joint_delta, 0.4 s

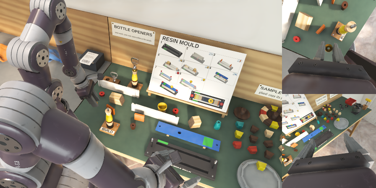R joints 31 -16 20 147 115 39 28, 381 -232 339, 81 18 -55, 24 -97 4, 94. L joints 49 0 49 131 104 19 1, 242 289 132, 29 -15 -95, -44 -90 0, 27. Torso joints 772. Base. Camera 144 -449 961, 28 62 -73, 92 -39 2

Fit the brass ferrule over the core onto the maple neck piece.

R501500500500499500501500 L389540317618358499588473
